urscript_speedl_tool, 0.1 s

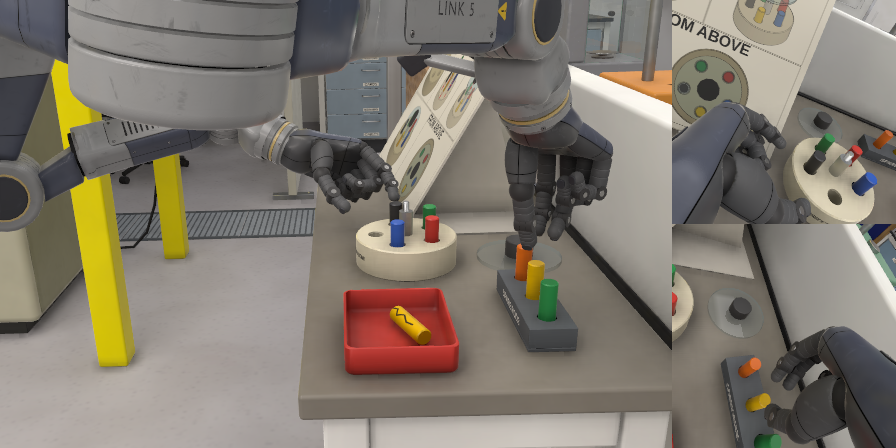R 188 237 632, 0 100 0, 66 0 75, 22, tips 15 29 124, 24 65 126, 7 65 125, -10 40 66, -22 39 60. L 32 272 856, 42 53 -74, -88 3 -48, 38, tips 15 -11 125, 15 -83 126, 6 -44 74, -10 -40 66, -21 -39 59. Base. Camera 332, -1 34 94, 100 3 0

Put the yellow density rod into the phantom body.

speedl(in_tool([0.001, -0.003, 0.037, 0.00, 0.00, 0.00]), a=5) # right
rq_move(198) # right
set_thumb([0.000, 0.000, 0.000]) # right
set_index([0.000, 0.000, 0.000]) # right
set_middle([0.000, 0.000, 0.000]) # right
set_ring([0.000, 0.000, 0.000]) # right
set_little([0.000, 0.000, 0.000]) # right
speedl(in_tool([0.000, 0.000, 0.000, 0.00, 0.00, 0.00]), a=5) # left
rq_move(155) # left
set_thumb([0.000, 0.000, 0.000]) # left
set_index([0.000, 0.000, 0.000]) # left
set_middle([0.000, 0.000, 0.000]) # left
set_ring([0.000, 0.000, 0.000]) # left
set_little([0.000, 0.000, 0.000]) # left
set_base([0.000, 0.000, 0.00])
